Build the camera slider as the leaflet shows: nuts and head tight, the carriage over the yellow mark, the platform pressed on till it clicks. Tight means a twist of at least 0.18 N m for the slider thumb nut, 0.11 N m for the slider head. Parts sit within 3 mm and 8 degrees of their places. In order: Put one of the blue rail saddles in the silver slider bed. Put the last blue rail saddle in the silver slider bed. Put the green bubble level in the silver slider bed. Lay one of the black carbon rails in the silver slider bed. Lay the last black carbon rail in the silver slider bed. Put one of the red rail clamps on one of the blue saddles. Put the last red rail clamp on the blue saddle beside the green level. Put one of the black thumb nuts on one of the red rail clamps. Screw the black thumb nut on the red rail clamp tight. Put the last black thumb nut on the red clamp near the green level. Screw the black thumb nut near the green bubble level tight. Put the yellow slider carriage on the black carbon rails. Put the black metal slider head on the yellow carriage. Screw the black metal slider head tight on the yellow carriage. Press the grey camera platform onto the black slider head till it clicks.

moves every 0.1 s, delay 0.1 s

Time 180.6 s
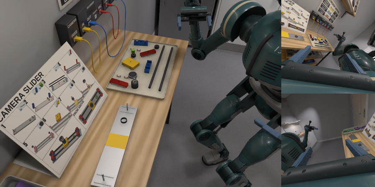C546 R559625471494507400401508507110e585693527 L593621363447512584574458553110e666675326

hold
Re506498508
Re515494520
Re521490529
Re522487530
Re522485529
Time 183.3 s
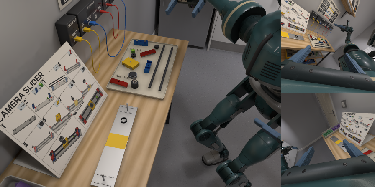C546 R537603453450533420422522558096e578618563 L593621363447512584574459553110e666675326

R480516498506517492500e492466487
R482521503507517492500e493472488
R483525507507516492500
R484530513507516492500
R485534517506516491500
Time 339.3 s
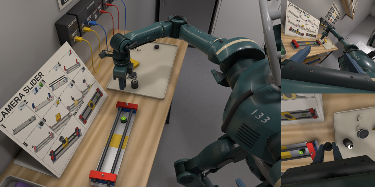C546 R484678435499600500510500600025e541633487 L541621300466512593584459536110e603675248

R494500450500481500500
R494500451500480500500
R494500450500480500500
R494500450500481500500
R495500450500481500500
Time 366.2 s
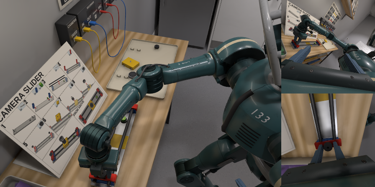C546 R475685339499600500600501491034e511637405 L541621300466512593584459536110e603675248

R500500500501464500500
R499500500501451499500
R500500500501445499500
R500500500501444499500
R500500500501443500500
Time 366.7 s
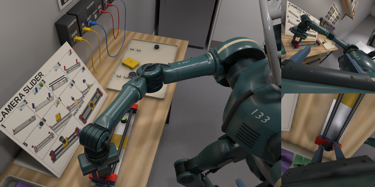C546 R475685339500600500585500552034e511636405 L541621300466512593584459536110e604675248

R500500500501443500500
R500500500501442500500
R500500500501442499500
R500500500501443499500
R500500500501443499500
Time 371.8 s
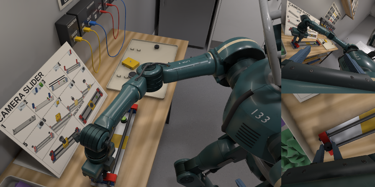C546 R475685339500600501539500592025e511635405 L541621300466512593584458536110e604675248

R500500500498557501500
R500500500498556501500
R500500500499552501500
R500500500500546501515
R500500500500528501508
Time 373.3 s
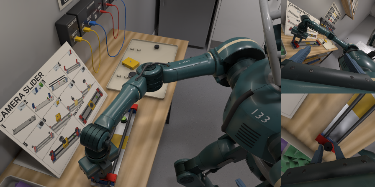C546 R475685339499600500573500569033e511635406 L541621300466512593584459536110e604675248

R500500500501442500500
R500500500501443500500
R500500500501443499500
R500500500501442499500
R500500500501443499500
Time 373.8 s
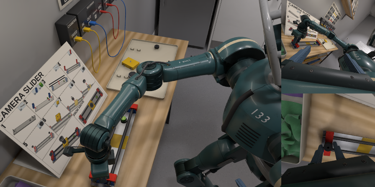C546 R475685339500600500469500595033e511634406 L541621300466512593584459536110e604675248

R500500500501442499500
R500500500501442499500
R500500500500443500500
R499500500500443500500
R499499500501443500500
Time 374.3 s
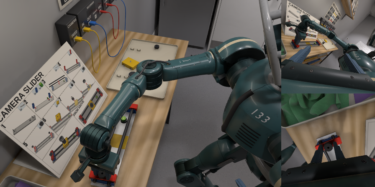C546 R475685339499600500403500522033e510633406 L541621300466512593584459536110e604675248

R500499500501443499500
R501500500501442499500
R500500500501443500500
R500500500501442500500
R500500500501442499500e500502498
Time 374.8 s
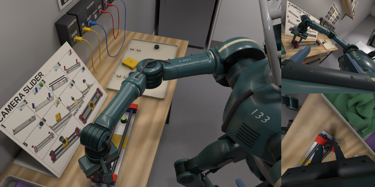C546 R475685339499600500430499428033e510632406 L541621300466512593584459536110e604675248

R500500500501443499500
R500500500501444500500
R500500500501447500500
R500500500501454500500
R500500500501472500500
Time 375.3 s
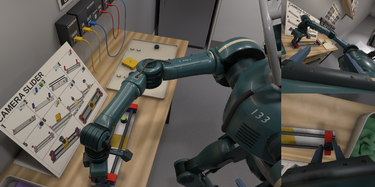C546 R475685339500600500521500402033e510632406 L541621300466512593584459536110e603675248

hold
hold
R500500500500500500467
hold
hold
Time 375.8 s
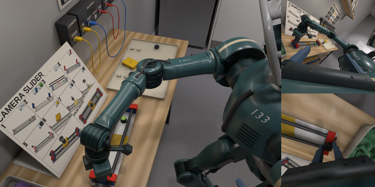C546 R475685339499600500538500407026e510632406 L541621300466512593584459536110e603675248

hold
hold
hold
R500500500500518500500
R500500500499537500500
R500500500499550500500
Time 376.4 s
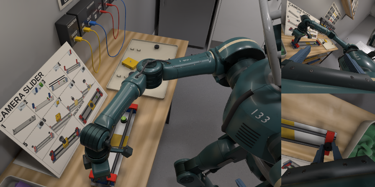C546 R475685339500600500522500402024e510632406 L541621300466512593584459536110e603675248

R500500500499555501500
R500500500499557501500
R500500500499558501500
R500500500498557501500
R500500500498557501500
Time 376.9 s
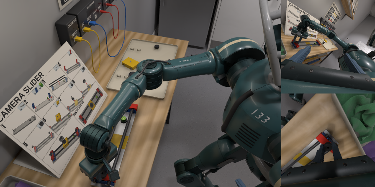C546 R475685339500600501431501428024e511632405 L541621300466512593584458536110e603675248

R500500500498557501500
R500500500498558501500
R500500500498558501500
R500500500498558502500
R500500500499557502500
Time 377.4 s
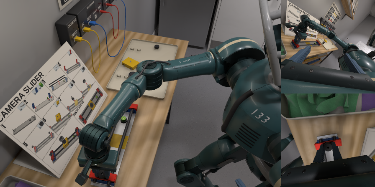C546 R475685339501600500401501512024e511632405 L541621300466512593584458536110e603675248

R500500500499557502500e500506501
R500500500499558501500
R500500500499558501500
R500500500499557501500
R500501500499557501500
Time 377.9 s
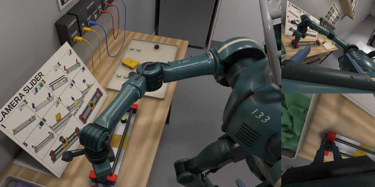C546 R475685339500600500469500595024e511634406 L541621300466512593584459536110e604675248

R500501500499557501500
R500501500499558501500
R500501500499558501500
R500501500499559501500
R500501500499558501500
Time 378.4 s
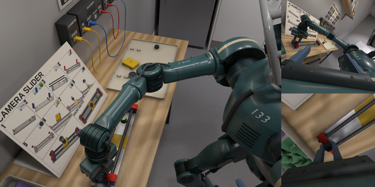C546 R475685339500600500565500576024e511635405 L541621300466512593584459536110e604675248

R500501500499555501500
R500501500499542501500
R500500500500483500500
hold
hold
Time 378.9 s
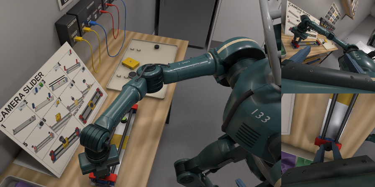C546 R475685339499600500589500546024e511636405 L541621300466512593584459536110e604675248

hold
hold
R500500500500506500500
R500500500500512500500
R500500500500517500500
R500500500500517500500
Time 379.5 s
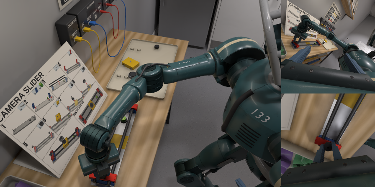C546 R475685339500600500590500543024e511636405 L541621300466512593584459536110e604675248

R500500500500511500500
R500500500500505500500
hold
hold
R500500500500502500515
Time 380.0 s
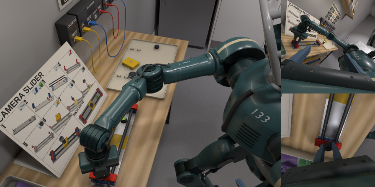C546 R475685339500600501596500529024e511636405 L541621300466512593584459536110e604675248

hold
hold
hold
hold
hold
R500500500500483500500
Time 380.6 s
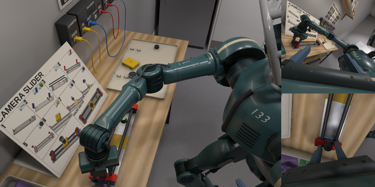C546 R475685339500600501596500527039e511636405 L541621300466512593584459536110e604675248

R500500500500466500500
R500500500501456500500
R500500500501452499500
R500500500501449499500
R500500500501449499500
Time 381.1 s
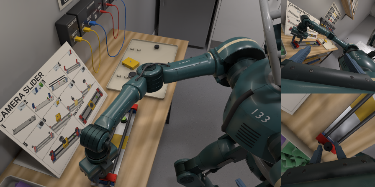C546 R475685339499600501566500575039e511635405 L541621300466512593584459536110e604675248

R500500500501448499500
R500500500501448499500
R500500500500448499500
R500499500500449499500
R499499500501450499500
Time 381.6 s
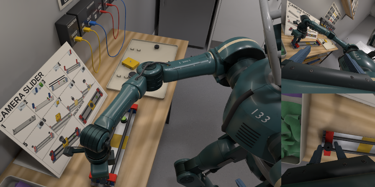C546 R475685339500600501480499598039e511634405 L541621300466512593584459536110e604675248

R499500500501450500500
R500500500501453499500
R500500501501459499500
R500500500500475500500
hold
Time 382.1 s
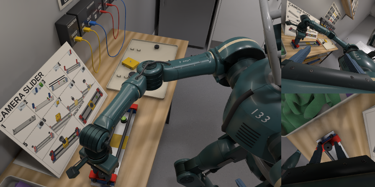C546 R475685339500600501411499545039e511633405 L541621300466512593584459536110e604675248

R500500500500499500500
hold
hold
R501488502
R502477507500501500504
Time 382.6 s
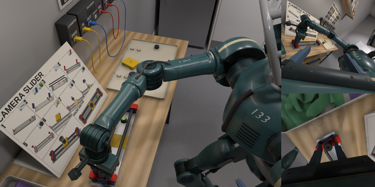C546 R475685339500600501409499542039e511633405 L541621300466512593584459536110e604675248

R506476522500503500500
R511484538499504499500
R513492550499506499500e496504557
R514497554500506500500e500506558
R515500556501506500500e505506558
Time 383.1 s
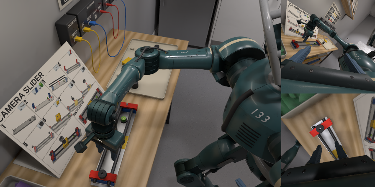C546 R479676356499600500412499548043e508630422 L541621300466512593584459536110e604675249

R516501557500506499500
R516501556500507499500
R516502557500507499500
R516502556500506499500
R516502556500506499500
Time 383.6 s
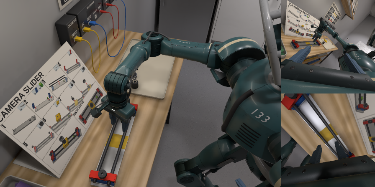C546 R486676385499600500418499558043e514632452 L541621300466512593584459536110e604675248

R515501556500506499500
R515501556500507499500
R515501557501507499500
R516501556501506499500
R515500556500506499500
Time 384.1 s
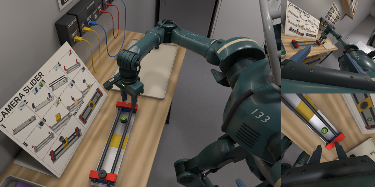C546 R493677415500600500425499567043e529633477 L541621300466512593584459536110e604675248

R515501556500506499500
R515501556500506500500
R515501556500506500500
R516500556501506500500
R515501555501506499500
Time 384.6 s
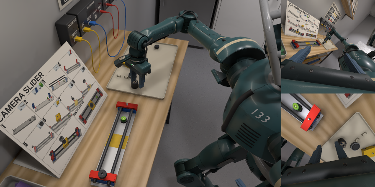C546 R501677444500600500433500574043e553631494 L541621300466512593584459536110e604675248

R515501556500506499500
R515501556500506500500
R516500556500506500500
R516500556501507500500
R516501556501507500500e533497503
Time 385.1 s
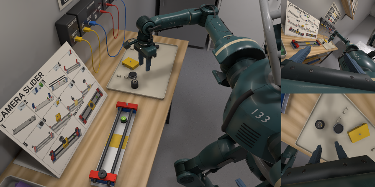C546 R508677472500600499442501581043e576627501 L541621300466512593584459536110e604675248

R515501556500506500500
R515501556500506500500
R516501556501506499500
R516500555501506499500
R516500555500506500500
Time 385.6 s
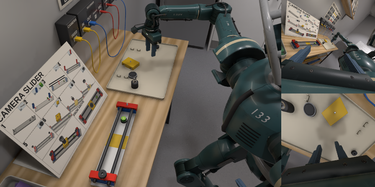C546 R515678502500600500451501587043e590625501 L541621300466512593584459536110e604675248

R516502555500506500500e508500499
R516504554501506500500e503503500
R514509551501506500500
R512515546501505500500
R509521532501503500500
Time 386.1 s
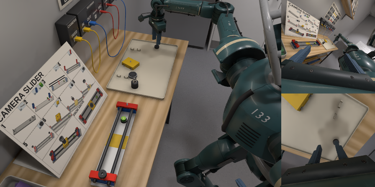C546 R522680530500600499461501592043e592625501 L541621300466512593584459536110e604675248

R504521516501502500500
R501513505
R500505501
hold
hold
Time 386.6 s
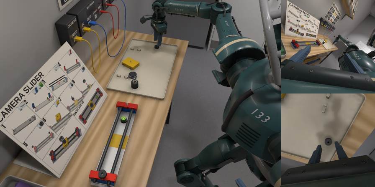C546 R524687536500600500464500593043e590625501 L541621300466512593584459536110e604675248

hold
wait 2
R499507501
R499514501
R499517500
R500514500
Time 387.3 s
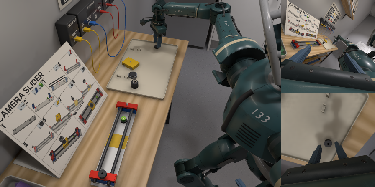C546 R523691536500600500464500593043e590625501 L541621300466512593584459536110e604675248

R500511500
R500509500
R500505500
hold
hold
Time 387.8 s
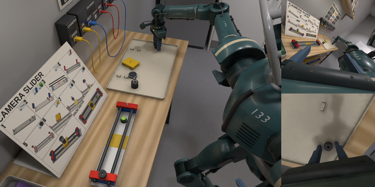C546 R523696536500600500464500593043e589625502 L541621300466512593584459536110e604675248

R500500500500499500460
R500500500500499500460
R500500500500500500462
hold
hold
hold
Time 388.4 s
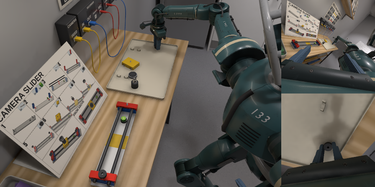C546 R523696536500600500463500593026e589625502 L541621300466512593584459536110e604675248

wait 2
R500488500
R500476499
R499468495
R496467489e504500500
R492472477e504502500
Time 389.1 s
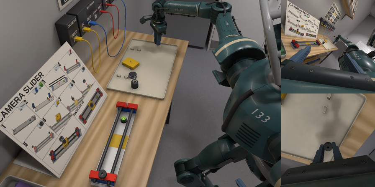C546 R523687536500600500463500593026e590625501 L541621300466512593584459536110e604675248

R490480466
R487488456
R485494450499500500500
R483499447
R483500446
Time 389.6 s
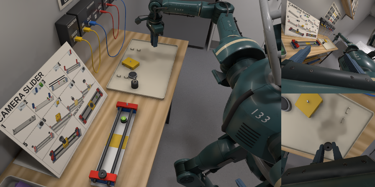C546 R518678515500600500463500593026e592624501 L541621300466512593584459536110e604675248

R483500446
R483500445
R484500446
R484500446
R484500447
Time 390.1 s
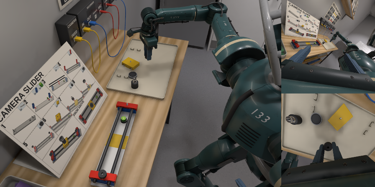C546 R510678486501600500463500593026e585625502 L541621300466512593584459536110e604675248

R483500446
R483500446499500501500
R484500446
R484500446
R484500446e457506487 Le501500500
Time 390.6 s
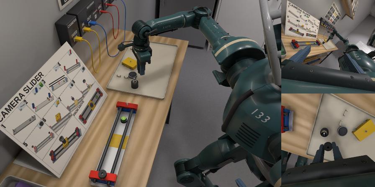C546 R502678458500600500463500593026e568629500 L541621300466512593584459536110e604675248

R484500446e455504483
R484500447e456504480
R485501448e457506477
R486502451e459505474
R489502461e469503479
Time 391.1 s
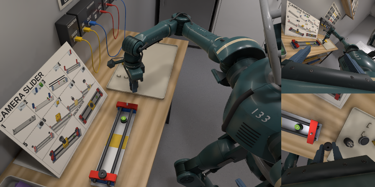C546 R495678431500600500463500593026e545632490 L541621300466512593584459536110e604675249

R492503473
R496502486
hold
R500500500
hold
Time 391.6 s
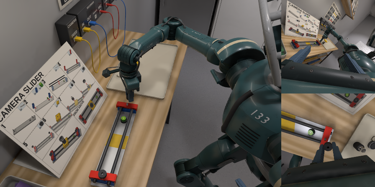C546 R493679421500600500463500593026e535633483 L541621300466512593584459536110e603675248

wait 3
R499500499
R497501498
R496501496
R496502496
R497502495
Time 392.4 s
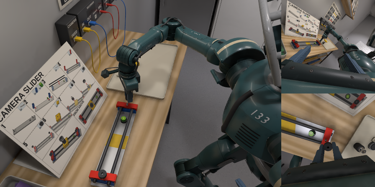C546 R492679420500600500463500593026e535633482 L541621300466512593584459536110e603675248

R496501496
R496501496
R497502497
R499504498
R500504499
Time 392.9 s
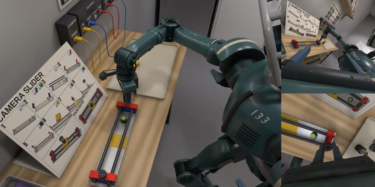C546 R490680418500600500463500593026e532634480 L541621300466512593584459536110e603675248

R500505500
R500505500
R500505500
R500505500
R500505500
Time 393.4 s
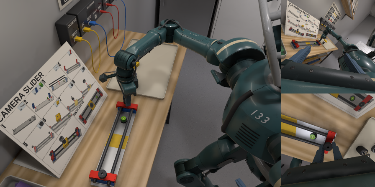C546 R490682418500600500463500593026e532634480 L541621300466512593584459536110e603675248

R500506500
R500500500
hold
hold
hold
